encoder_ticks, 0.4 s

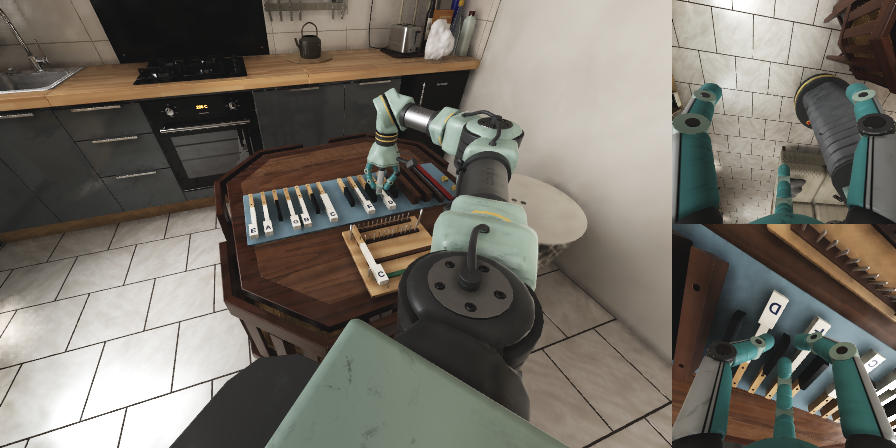R joints 81 87 -85 66 -122 105 74, 334 -710 820, -1 1 -100, 62 78 0, 26, tips 0 -22 147, 18 11 146, -18 11 146. L joints 122 24 -100 78 -106 124 -80, 523 136 1081, 0 0 -100, 0 -100 0, 142, tips 0 82 147, 71 -41 147, -71 -41 147. Torso joints 255. Base. Head -56 43. Camera 71 -72 1296, 41 -61 -68, -83 -56 0
2974,3042,1079,2800,659,3246,2890,26,0,-22,147,18,11,146,-18,11,146,3433,2326,916,2933,842,3460,1138,142,0,82,147,71,-41,147,-71,-41,147,255,0,0,2048,1411,2537

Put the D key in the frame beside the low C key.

3020,2946,1003,2547,705,3215,2745,26,0,-21,147,18,11,147,-17,11,147,3435,2327,912,2936,847,3456,1141,142,0,82,147,71,-41,147,-71,-41,147,256,0,0,2048,1411,2536
